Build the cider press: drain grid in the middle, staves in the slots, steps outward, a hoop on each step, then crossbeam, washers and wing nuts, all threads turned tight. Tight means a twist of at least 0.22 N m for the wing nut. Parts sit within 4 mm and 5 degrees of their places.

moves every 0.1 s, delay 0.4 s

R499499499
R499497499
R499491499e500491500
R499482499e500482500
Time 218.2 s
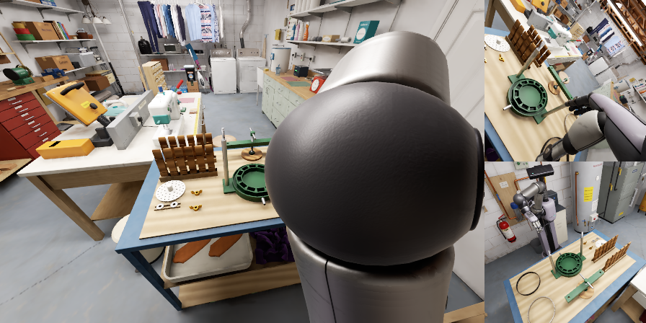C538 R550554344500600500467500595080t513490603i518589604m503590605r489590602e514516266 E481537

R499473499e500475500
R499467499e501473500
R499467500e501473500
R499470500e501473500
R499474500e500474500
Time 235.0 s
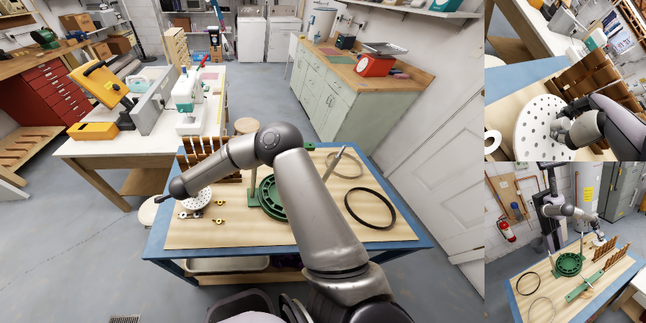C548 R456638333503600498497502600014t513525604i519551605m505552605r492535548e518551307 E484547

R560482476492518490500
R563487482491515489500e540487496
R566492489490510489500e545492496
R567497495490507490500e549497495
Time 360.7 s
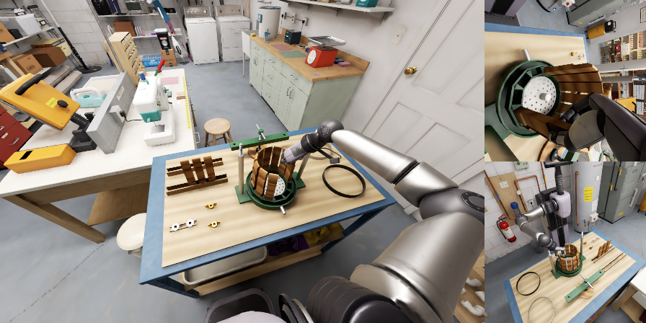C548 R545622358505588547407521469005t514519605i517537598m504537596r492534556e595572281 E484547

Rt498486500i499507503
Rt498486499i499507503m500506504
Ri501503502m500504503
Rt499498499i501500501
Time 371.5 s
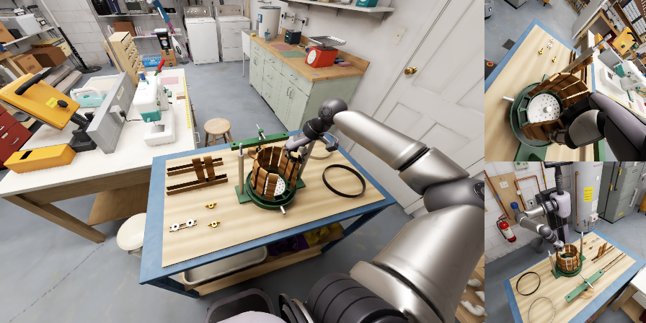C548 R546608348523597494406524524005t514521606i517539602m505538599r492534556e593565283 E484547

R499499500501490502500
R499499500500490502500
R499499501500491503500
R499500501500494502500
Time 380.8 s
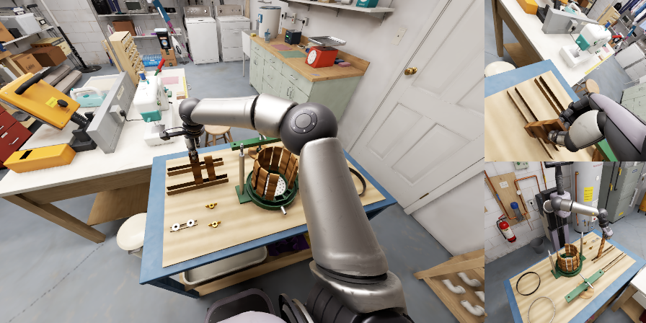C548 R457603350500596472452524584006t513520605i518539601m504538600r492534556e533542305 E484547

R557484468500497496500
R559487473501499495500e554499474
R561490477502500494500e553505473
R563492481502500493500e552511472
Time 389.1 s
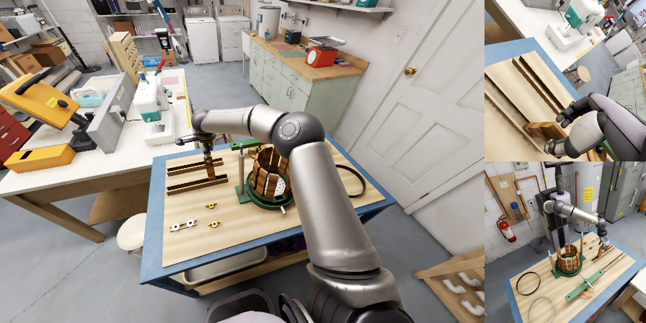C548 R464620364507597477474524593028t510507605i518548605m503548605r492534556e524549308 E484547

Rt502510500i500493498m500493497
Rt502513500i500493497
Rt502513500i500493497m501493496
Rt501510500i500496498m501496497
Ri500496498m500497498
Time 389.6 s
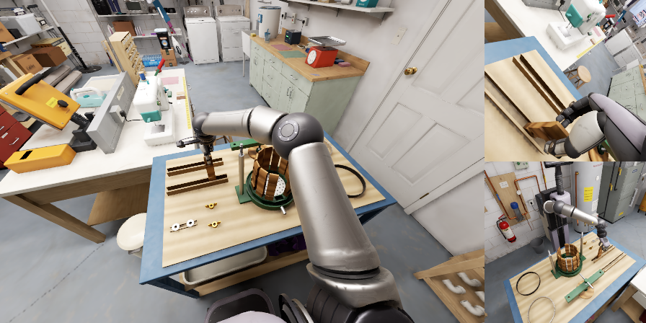C548 R464621364507597477473524593026t511508605i518547605m503547605r492534556e525550308 E484547

Rt501505500m500497498
Rt501508499i499496498m500496497
Rt501509498i499496498m500496497
Rt501510498m500496497
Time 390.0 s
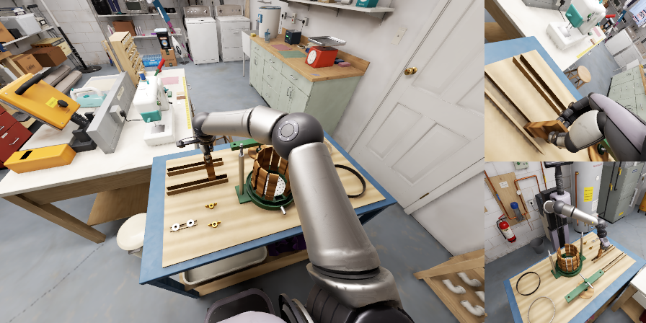C548 R464621364507597477473524593007t512520605i518540602m504540601r492534556e525550308 E484547

Rt501510498m501495496
Rt501511498
Rm502495496
hold
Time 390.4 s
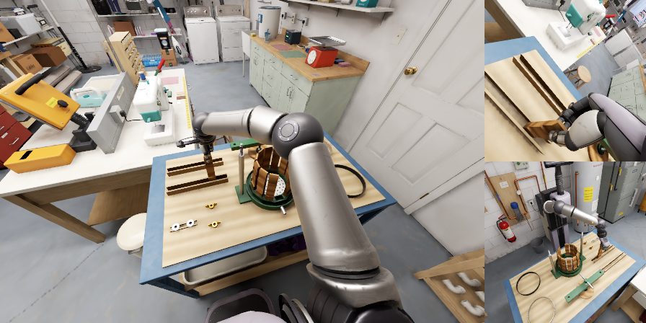C548 R464621364507597477473524593005t513521605i517539602m503539600r492534556e525550308 E484547

hold
hold
R500499499
R501499499
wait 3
R500487499e502498500
R500475497e506492497
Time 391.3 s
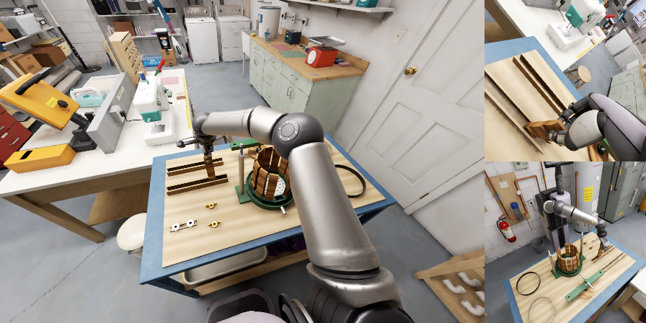C548 R465621364507597477473524593005t513521605i517539602m503538599r492534556e525549308 E484547

R504465492500500501500
R509464483501501502500
R519464470501502503500
R527465457502502504500
R534467449501503504500e552462472
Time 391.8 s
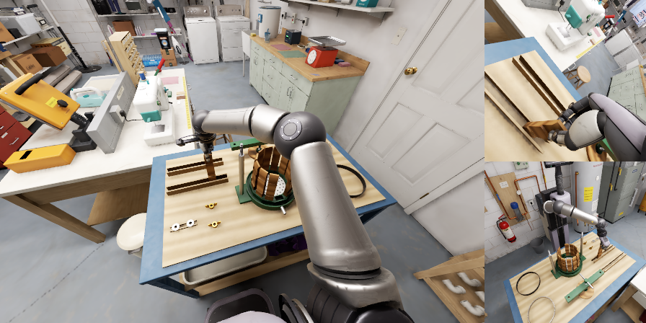C548 R465616364507597477473524593005t513521605i517539602m503538599r492534556e527547307 E484547

R536470446501503504500e554468468
R538473446e553475467
R540476447500502500500e551480465
R545482450499501497500
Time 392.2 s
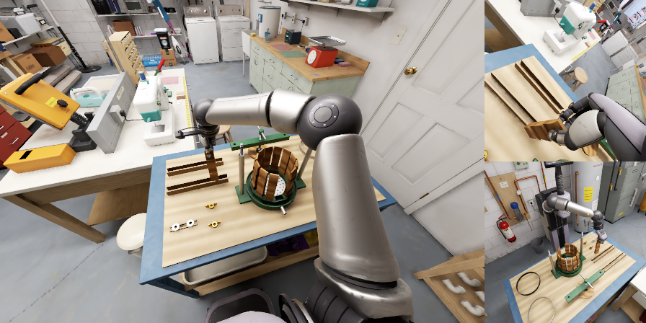C548 R471604354502598479474521594005t514521605i517540602m503537598r492534556e540534300 E484547

R550489455498500495500
R556499466497499493500e551508474
R561508478496498493500e557528484
R564516491497498494500e563550492
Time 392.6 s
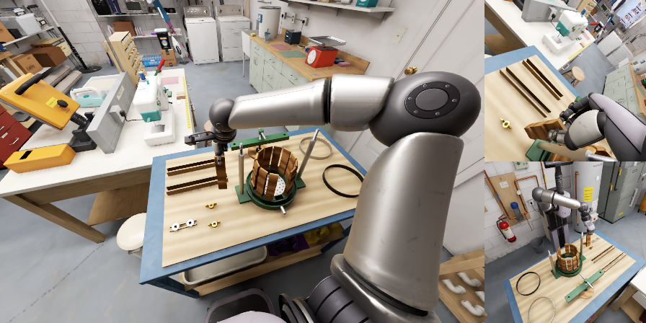C548 R485595336499598480476519595005t514521605i517540602m503537598r492534556e558526288 E484547

R566520500498498496500e566568493
R566522507499498498500e561580490
R564523511499498500500e551583484
R558523516e536571482
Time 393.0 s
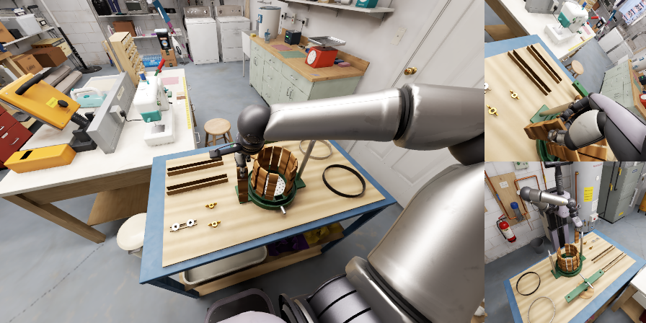C547 R504595325506597477477523594005t514521605i517540602m503537598r492534556e578533281 E484547

R548522520500499500500
R528516523500499500500
R510511522
R499505516
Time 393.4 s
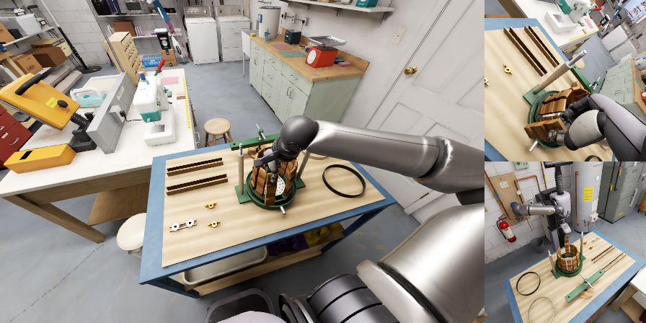C548 R526602327507597477474524594005t514521605i517540602m503537598r492534556e596560276 E484547

hold
hold
hold
R499500501501497500500
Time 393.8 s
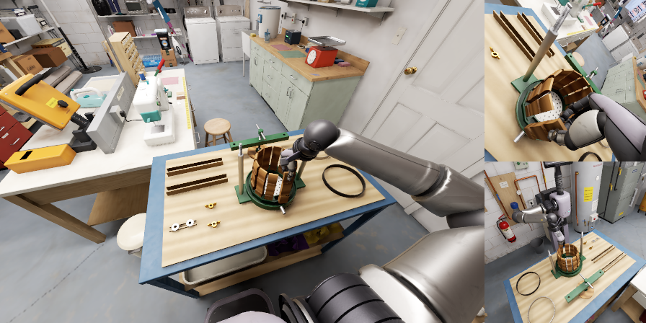C548 R536608334506597476473525593005t514521605i517540602m503537598r492534556e597565276 E484547

R498500502501493501500
R497501503501491502500
R497501503501490502500
R497501503501490502500
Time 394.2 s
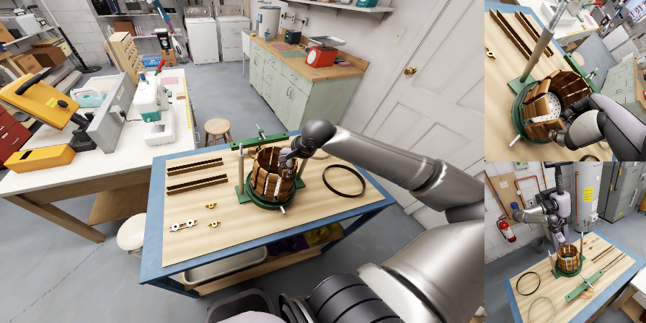C548 R536608336507597476473524593005t514521605i517540602m503537598r492534556e597564276 E484547

R497500503501491502500
R497501502500494501500
R498502501500497501500
R498504499
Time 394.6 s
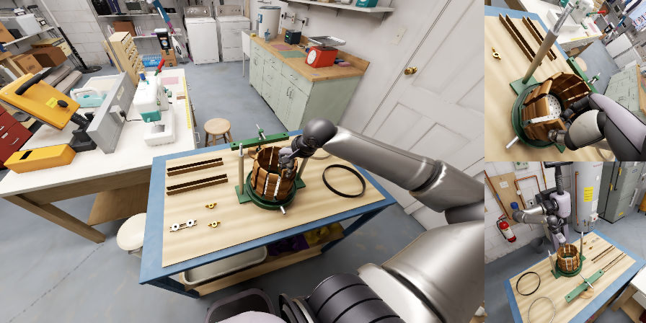C548 R535609337507597478463523590005t514521605i517540602m503537598r492534556e597565276 E484547

R499506499
R499510499
R499513500
R499515500
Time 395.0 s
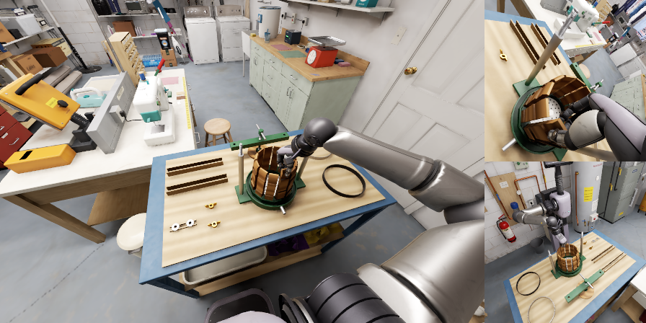C548 R535609338507598479456522587005t514521605i517540602m503537598r492534556e597565276 E484547

R499514500
R499510500
hold
hold
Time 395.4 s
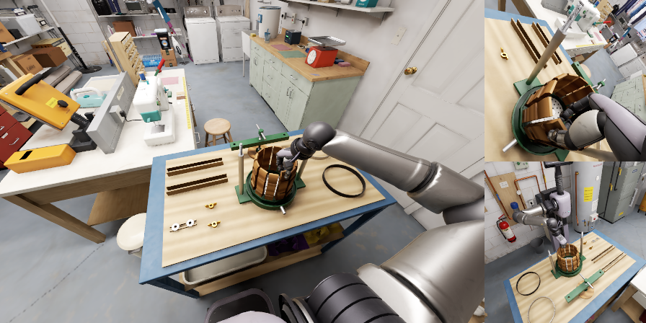C548 R535613338507598479456522587005t514521605i517540602m503537598r492534556e598566276 E484547

hold
Rt497489500i500507503m498506504
Rt497486500
Rt497486500i500507503m498506504
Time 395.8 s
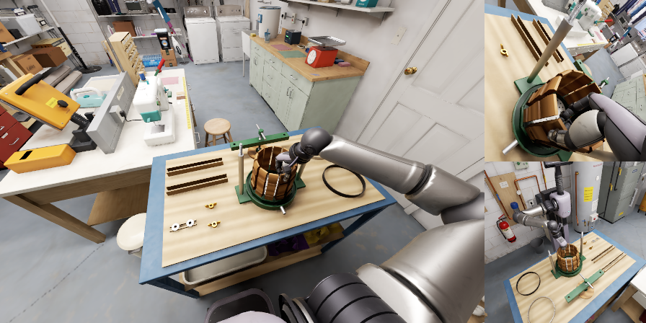C548 R535616338507598479456522587005t514521605i517540602m503537598r492534556e598566276 E484547

Rt498486499i500506502m499507504
Rt498492499i500503501m500505503
Rt499497499i500501500
Rt500501500
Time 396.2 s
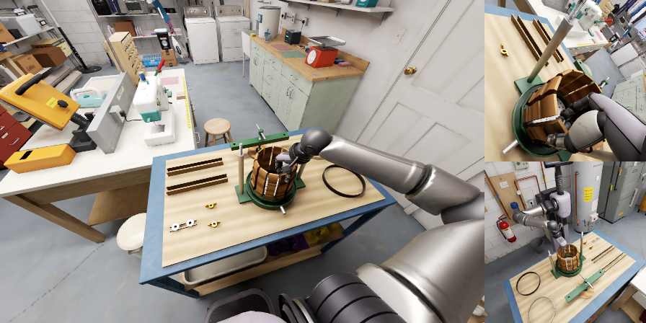C548 R535616338507598479456522587023t512509605i517547605m501543602r492534556e598566276 E484547

Rt500503500m501501501
Rt500503500
hold
Rm501500500
hold
